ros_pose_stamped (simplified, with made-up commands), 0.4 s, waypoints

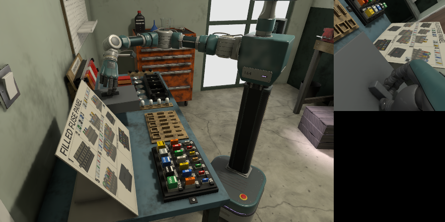R 571 -494 150, 24 -14 -96, 60 80 4, 9, tips 16 34 125, 24 58 125, 7 58 126, -10 42 56, -22 42 51. Camera 1115 226 556, -70 -51 -51, -59 81 0
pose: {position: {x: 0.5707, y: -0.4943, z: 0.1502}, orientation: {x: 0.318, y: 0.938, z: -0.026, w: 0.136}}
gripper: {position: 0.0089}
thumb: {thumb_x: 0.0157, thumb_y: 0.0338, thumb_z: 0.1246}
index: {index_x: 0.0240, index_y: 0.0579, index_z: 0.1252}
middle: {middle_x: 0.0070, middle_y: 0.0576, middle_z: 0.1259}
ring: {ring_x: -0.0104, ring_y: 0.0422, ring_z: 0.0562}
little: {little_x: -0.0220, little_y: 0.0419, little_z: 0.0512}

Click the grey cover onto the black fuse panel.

pose: {position: {x: 0.4508, y: -0.3963, z: 0.1514}, orientation: {x: 0.467, y: 0.874, z: -0.042, w: 0.130}}
gripper: {position: 0.0000}
thumb: {thumb_x: 0.0171, thumb_y: 0.0517, thumb_z: 0.1181}
index: {index_x: 0.0224, index_y: 0.0498, index_z: 0.1224}
middle: {middle_x: 0.0060, middle_y: 0.0479, middle_z: 0.1216}
ring: {ring_x: -0.0106, ring_y: 0.0425, ring_z: 0.0560}
little: {little_x: -0.0214, little_y: 0.0414, little_z: 0.0515}
